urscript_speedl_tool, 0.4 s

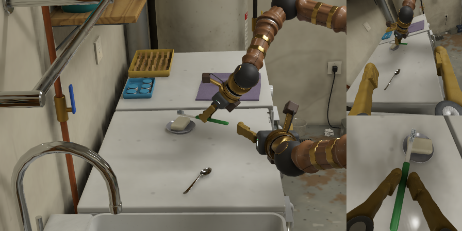R 58 758 1578, -56 74 37, 54 -1 84, 11. L 180 610 1181, -11 17 98, 99 10 10, 100. Camera 849, -3 43 90, 100 6 0

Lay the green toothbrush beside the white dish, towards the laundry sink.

speedl(in_tool([0.038, -0.083, 0.070, 0.46, 0.01, -0.49]), a=5) # right
rq_move(254) # right
speedl(in_tool([0.000, 0.000, 0.000, 0.00, 0.00, 0.00]), a=5) # left
rq_move(0) # left
